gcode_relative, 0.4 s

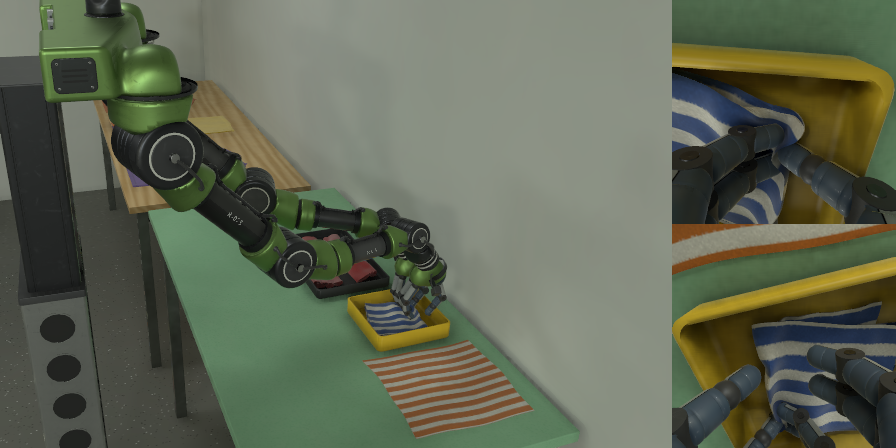R 710 -31 64, -6 12 -99, -99 9 7, 32, tips 0 -25 146, 12 24 147, -12 24 146. L 728 54 27, -3 -13 -99, 100 1 -4, 0, tips 0 5 143, 12 -9 145, -12 -7 146. Base. Camera -41 -1378 1014, 33 84 -43, 94 -35 3

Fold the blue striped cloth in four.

T1 G91 G1 X4.9 Y1.9 Z-8.4 A0.4 B-0.2 C0.8 S18.9
T1 M100 (thumb) 0.0 7.1 -2.3
T1 M100 (index) 0.0 -5.1 -1.4
T1 M100 (middle) 0.0 -5.1 -1.3
